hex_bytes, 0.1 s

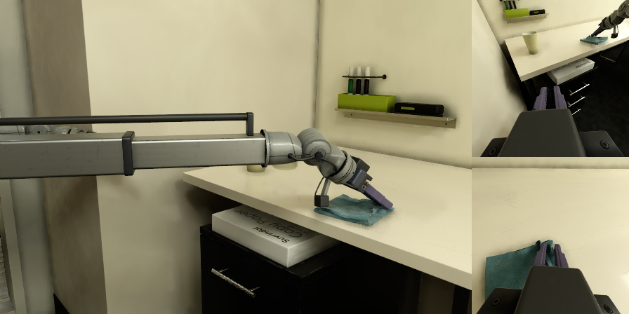R 332 302 871, 74 60 29, 37 0 -93, 16. L -291 254 1084, 89 41 21, 23 0 -97, 14. Camera 1068, 0 22 98, 100 0 0

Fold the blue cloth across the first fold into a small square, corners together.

800800800800800800CD87FC800802800800800D36
